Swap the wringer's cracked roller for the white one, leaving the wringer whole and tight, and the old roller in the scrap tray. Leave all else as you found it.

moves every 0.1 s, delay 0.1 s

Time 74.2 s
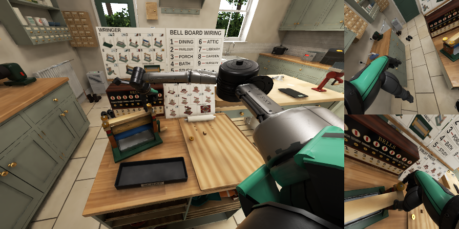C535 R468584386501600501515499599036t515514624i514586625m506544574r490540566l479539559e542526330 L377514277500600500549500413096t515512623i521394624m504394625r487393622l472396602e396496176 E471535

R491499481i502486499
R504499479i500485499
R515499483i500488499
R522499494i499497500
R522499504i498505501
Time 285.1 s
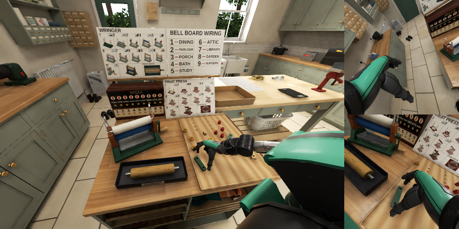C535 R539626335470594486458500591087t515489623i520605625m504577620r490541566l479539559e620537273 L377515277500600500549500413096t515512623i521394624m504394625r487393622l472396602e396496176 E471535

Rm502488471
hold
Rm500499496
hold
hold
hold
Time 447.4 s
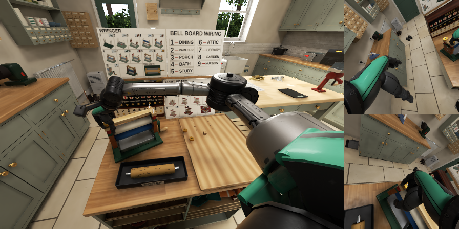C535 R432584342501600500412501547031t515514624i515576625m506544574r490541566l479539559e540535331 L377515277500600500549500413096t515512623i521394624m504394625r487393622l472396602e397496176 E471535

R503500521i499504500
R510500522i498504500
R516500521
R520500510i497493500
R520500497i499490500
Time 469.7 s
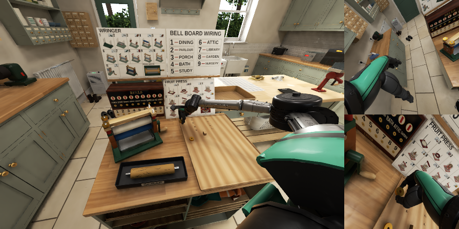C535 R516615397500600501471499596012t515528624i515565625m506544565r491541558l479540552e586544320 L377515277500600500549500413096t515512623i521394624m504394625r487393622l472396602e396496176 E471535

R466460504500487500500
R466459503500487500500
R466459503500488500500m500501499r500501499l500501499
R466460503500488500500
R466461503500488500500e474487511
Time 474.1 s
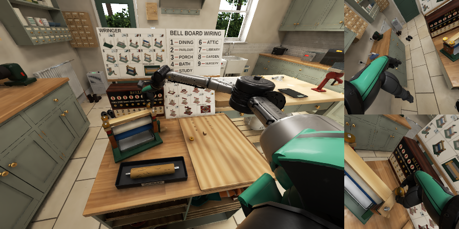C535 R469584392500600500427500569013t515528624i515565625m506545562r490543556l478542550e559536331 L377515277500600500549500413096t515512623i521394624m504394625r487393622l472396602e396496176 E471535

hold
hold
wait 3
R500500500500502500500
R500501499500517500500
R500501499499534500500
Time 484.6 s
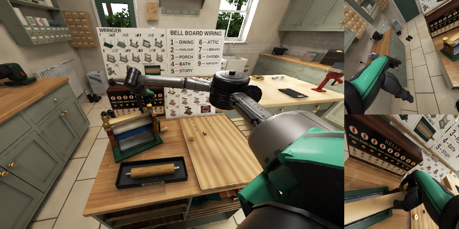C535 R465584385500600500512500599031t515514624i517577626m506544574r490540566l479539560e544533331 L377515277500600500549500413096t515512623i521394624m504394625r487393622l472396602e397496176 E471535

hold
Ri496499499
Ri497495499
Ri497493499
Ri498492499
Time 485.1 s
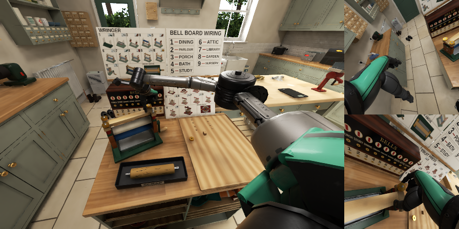C535 R468585387500600500513500599036t515514624i515585625m506544574r490540566l479539560e546533331 L377515277500600500549500413096t515512623i521394624m504394625r487393622l472396602e396496176 E471535

Ri499491500
Ri501490500
R501499496i502489500
R503499495i502488500
R504499494i502487500
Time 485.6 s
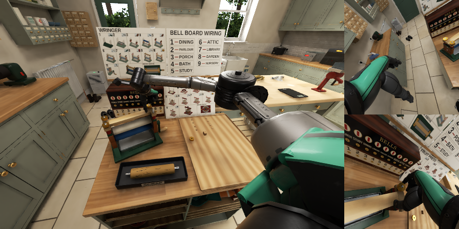C535 R469585387500600500513500599035t515514624i514585625m506544574r490540566l479539560e546533331 L377515277500600500549500413096t515512623i521394624m504394625r487393622l472396602e396496176 E471535

R504499493
R504499492i502486499
R503499491i502485499
R502499490i502485499
R499499490i502485499
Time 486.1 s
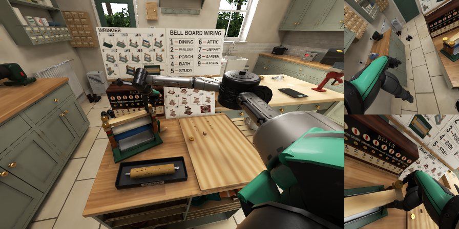C535 R471585385500600500514500599034t515514624i514582625m506544574r490540566l479539560e549533331 L377515277500600500549500413096t515512623i521394624m504394625r487393622l472396602e396496176 E471535

R496499490
R494499491
R493499492
R493500494i502497499
R493500495i502501500
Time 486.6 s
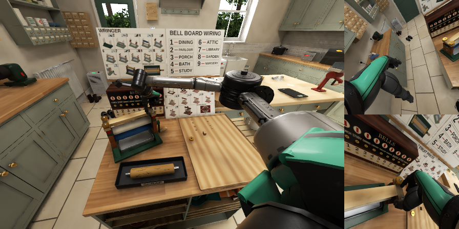C535 R471584381500600500514500599027t515514624i515568624m506544574r490540566l479539560e549533332 L377515277500600500549500413096t515512623i521394624m504394625r487393622l472396602e396496176 E471535

R494501497i501507501
R495500498i500509501
R495500499i499510501
R495500501i499511501
R494501503i499511501
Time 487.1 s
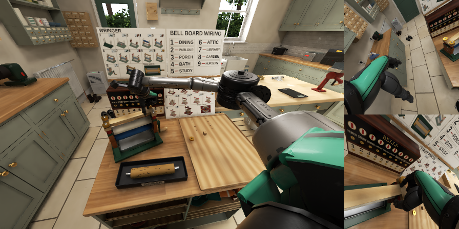C535 R468584380500600500513500599029t515514624i516572625m506544574r490540566l479539560e547533332 L377515277500600500549500413096t515512623i521394624m504394625r487393622l472396602e396496176 E471535

R494501504i500512501
R494502505i500513501
R497501506i499512500
R499501506i499512500
R499501507
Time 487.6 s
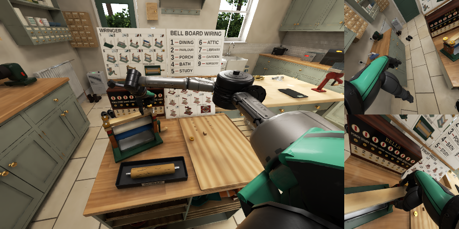C535 R465584381500600500512500599031t515514624i516576625m506544574r490540566l479539560e544533332 L377515277500600500549500413096t515512623i521394624m504394625r487393622l472396602e397496176 E471535

R499501509i498512500
R501501510i498513500
R502501508
R504500507i498505499
R506500505i498502499
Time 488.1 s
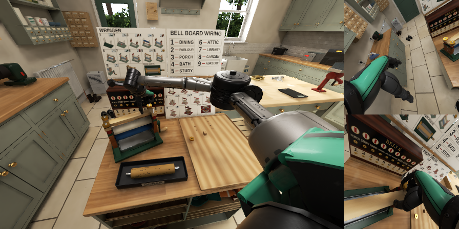C535 R464585384500600500512500599037t515514624i515588626m506544574r490540566l479539560e543533331 L377515277500600500549500413096t515512623i521394624m504394625r487393622l472396602e397496176 E471535

R506500503i499497499
R506500502i499495500
R507499501i499494500
R508499500i499493500
R510500500i498493500
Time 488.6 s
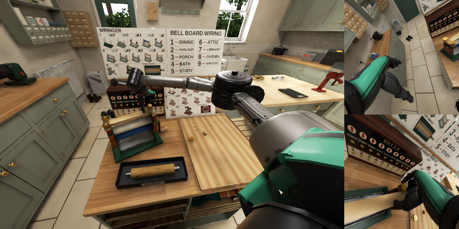C535 R466585385500600500512500599036t515514624i516586625m506544574r490540566l479539560e545533331 L377515277500600500549500413096t515512623i521394624m504394625r487393622l472396602e397496176 E471535

R511500499i498492500
R511499498i497490500
R511499496i497488500
R511500495i497486499
R509500494i497484499
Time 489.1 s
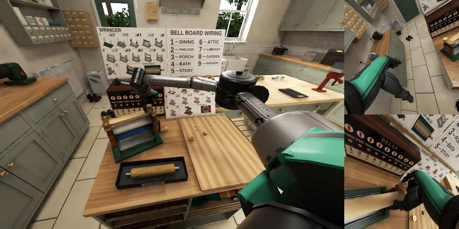C535 R469585385500600500512500599037t515514624i515588625m506544574r490540566l479539560e548533331 L377515277500600500549500413096t515512623i521394624m504394625r487393622l472396602e397496175 E471535

R505499492i500484499
R502499491i502484499
R498499491
R496499492
R495499492
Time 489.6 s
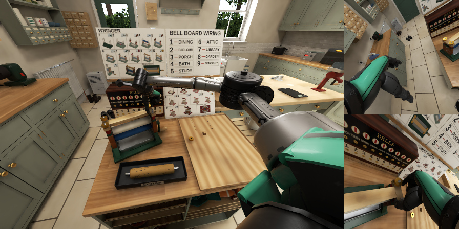C535 R472585384500600500514500599032t515514624i513578625m506544574r490540566l479539560e549533331 L377515277500600500549500413096t515512623i521394624m504394625r487393622l472396602e396496176 E471535

R493499492i502490499
R492499493i502493500
R492500495i501500500
R493501497i501505501
R494501499i500508501
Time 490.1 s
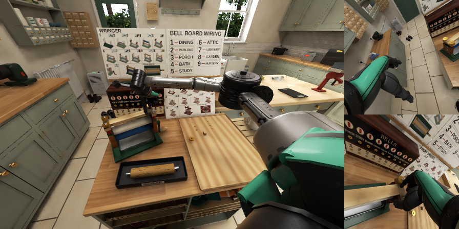C535 R469585380500600500513500599027t515514624i515569624m506544574r490540566l479539560e549533332 L377515277500600500549500413096t515512623i521394624m504394625r487393622l472396602e396496176 E471535

R495500500i500510501
R495500501i500512501
R494500503i500512501
R494501505i500513500
R495502506i499512500
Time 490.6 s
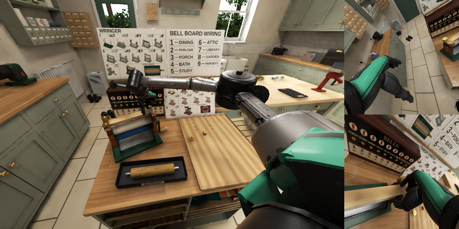C535 R466584380500600500513500599030t515514624i516575625m506544574r490540566l479539560e545533332 L377515277500600500549500413096t515512623i521394624m504394625r487393622l472396602e396496176 E471535

R498501508i499512500
R500501508i499513500
R501501509i499514500
R501502511i499515500
R503502512i498517500
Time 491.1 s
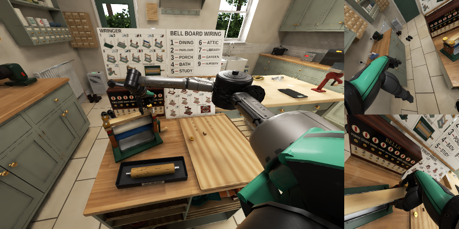C535 R464584382500600500512500599030t515514624i516573625m506544574r490540566l479539560e543533332 L377515277500600500549500413096t515512623i521394624m504394625r487393622l472396602e397496177 E471535

R504501512i498519500
R500501502500500500500i498522500
Ri498525500
Ri498522499
R504501503i498511499
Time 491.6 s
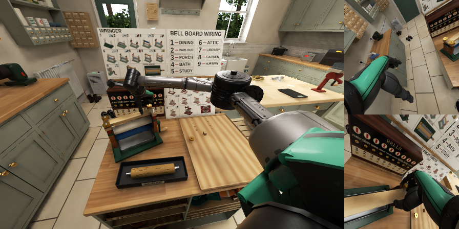C535 R463585382500600500512500599036t515514624i516587625m506544574r490540566l479539560e543533331 L377515277500600500549500413096t515512623i521394624m504394625r487393622l472396602e397496176 E471535

Ri498505499
Ri499497500
Ri499492501
Ri499489501
Ri499486501
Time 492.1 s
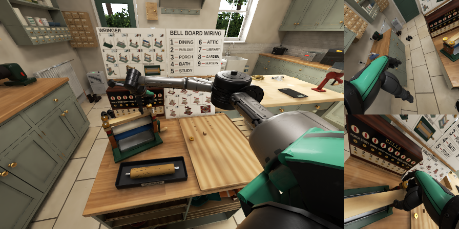C535 R464585383500600500512500599041t515514624i515595625m506544574r490540566l479539560e543533331 L377515277500600500549500413096t515512623i521394624m504394625r487393622l472396602e397496176 E471535

Ri499485501
Ri499484500
Ri499483500
Ri500482499
Ri500481499
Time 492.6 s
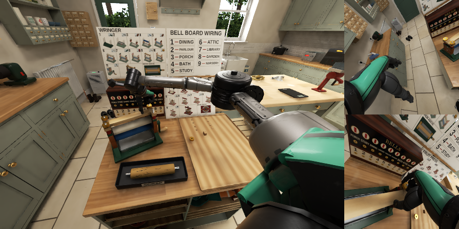C535 R464585383500600500512500599036t515514624i515587625m506544574r490540566l479539560e543533331 L377515277500600500549500413096t515512623i521394624m504394625r487393622l472396602e397496175 E471535

Ri500481499
Ri499482498
Ri499494499
R500495500i499500500
R497490501i500508501
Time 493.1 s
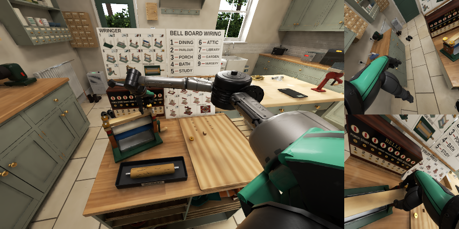C535 R464584383500600500512500599027t515514624i515568624m506544574r490540566l479539560e543533332 L377515277500600500549500413096t515512623i521394624m504394625r487393622l472396602e396496176 E471535

R497483501i500511501
R500478501
R507481503500501500500
R514489507500502500500
R524496513500504500500
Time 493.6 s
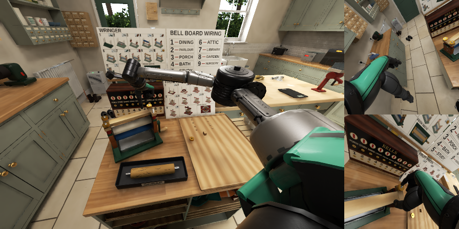C535 R466576384500600500514500599032t515514624i515579625m506544574r490540566l479539560e544530331 L377515277500600500549500413096t515512623i521394624m504394625r487393622l472396602e397496176 E471535

R533499519500506500500
R540504520500507500500
R545510517500507500500
R546519509500508500500
R544526500500509500500
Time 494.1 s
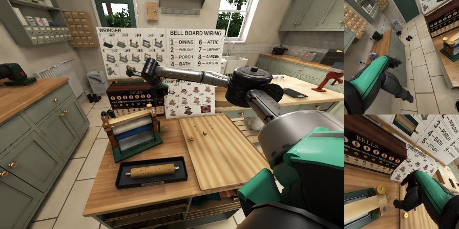C535 R487580392500600500526500597032t515514624i515579625m506544574r490540566l479539560e558532331 L377515277500600500549500413096t515512623i521394624m504394625r487393622l472396602e396496176 E471535

R541532492500509500500
R538536487500508500500
R537538486499508500500
R537537486499508500500
R538537486500508500500
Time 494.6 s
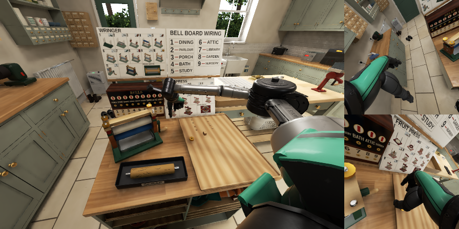C535 R508598387500600500540500592032t515514624i515579625m506544574r490540566l479539560e574538326 L377515277500600500549500413096t515512623i521394624m504394625r487393622l472396602e396496176 E471535

R538538485500508499500
R537538485499508500500
R537537486499508500500
R535534487500508500500
R531531488500507500500
